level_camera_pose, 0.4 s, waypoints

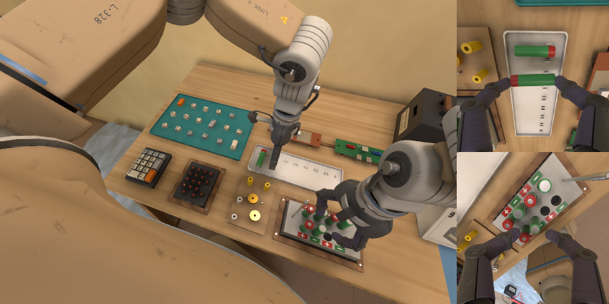R 210 421 106, -2 100 3, 38 4 -93, 35, tips 0 -26 146, 0 26 147. L 133 465 309, 3 100 -2, 31 1 95, 59, tips 0 38 146, 0 -38 146. Base. Head 35 56. Camera 523, 0 83 56, 100 0 0
R552605276498600503538504407035t500500500i500500500 L533616327503600498531501595059t500500500i500500500 B500500500 E500500

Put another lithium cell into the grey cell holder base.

R561590286469593521483517403043t500495500i500504500 L543605317530593478484527595044t500482496i500527494
